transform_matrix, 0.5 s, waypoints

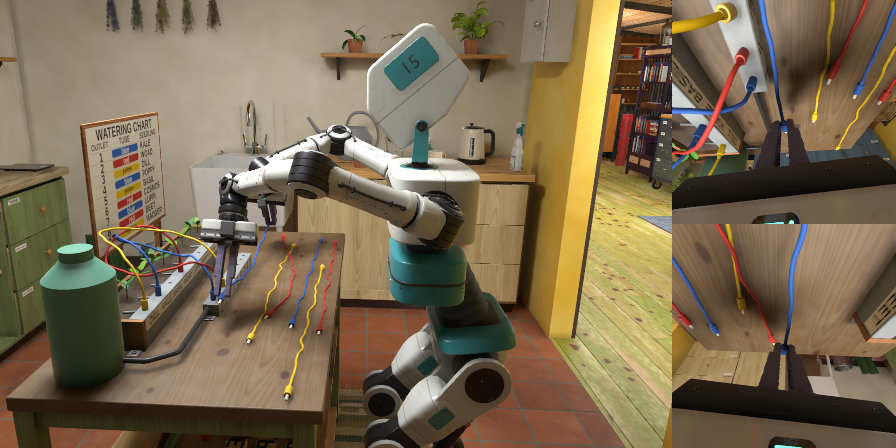R 521 -379 85, -1 -61 -79, 99 -9 6, 12. L 538 246 87, 4 54 -84, -100 -2 -5, 12. Base. Camera 242 1375 570, 3 -96 -27, -100 -4 1
right matrix: 0.113 0.994 -0.006 0.521 0.789 -0.093 -0.607 -0.379 -0.604 0.064 -0.794 0.085; gripper: 0.012
left matrix: 0.042 -0.998 0.038 0.538 -0.841 -0.015 0.540 0.246 -0.539 -0.055 -0.841 0.087; gripper: 0.012
base: 0.000 0.000 0.000

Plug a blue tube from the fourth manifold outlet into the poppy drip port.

right matrix: 0.383 0.910 0.158 0.480 0.916 -0.352 -0.194 -0.353 -0.121 0.219 -0.968 0.213; gripper: 0.000
left matrix: 0.274 -0.951 0.146 0.492 -0.961 -0.264 0.085 0.240 -0.043 -0.163 -0.986 0.214; gripper: 0.000
